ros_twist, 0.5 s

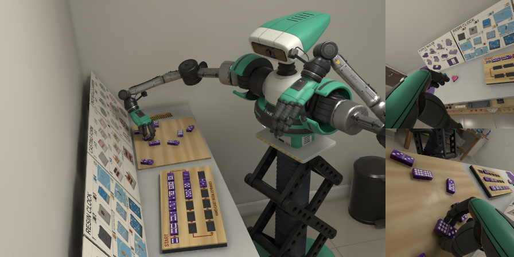R 383 -551 25, -2 2 -100, -24 97 3, 29, tips 15 25 124, 24 68 126, 7 68 126, -10 40 66, -21 39 60. L 340 332 419, 3 -1 -100, -100 -1 -3, 96, tips 15 12 123, 21 -106 124, 4 -106 125, -13 -107 122, -28 -104 102. Base. Camera 1133 1118 992, -46 -76 -46, -84 54 -7

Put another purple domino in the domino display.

right_twist: {linear: {x: 0.000, y: 0.000, z: 0.000}, angular: {x: 0.00, y: 0.00, z: 0.00}}
right_gripper: {position: 0.008}
right_thumb: {thumb_x: 0.002, thumb_y: 0.026, thumb_z: -0.005}
right_index: {index_x: -0.002, index_y: -0.016, index_z: -0.003}
right_middle: {middle_x: -0.002, middle_y: -0.016, middle_z: -0.005}
right_ring: {ring_x: 0.000, ring_y: 0.000, ring_z: -0.002}
right_little: {little_x: -0.001, little_y: 0.000, little_z: -0.002}
left_twist: {linear: {x: 0.000, y: 0.000, z: 0.000}, angular: {x: 0.00, y: 0.00, z: 0.00}}
left_gripper: {position: 0.096}
left_thumb: {thumb_x: 0.000, thumb_y: 0.000, thumb_z: 0.000}
left_index: {index_x: 0.000, index_y: 0.000, index_z: 0.000}
left_middle: {middle_x: 0.000, middle_y: 0.000, middle_z: 0.000}
left_ring: {ring_x: 0.000, ring_y: 0.000, ring_z: 0.000}
left_little: {little_x: 0.000, little_y: 0.000, little_z: 0.000}
cmd_vel: {linear: {x: 0.000, y: 0.000}, angular: {z: 0.000}}
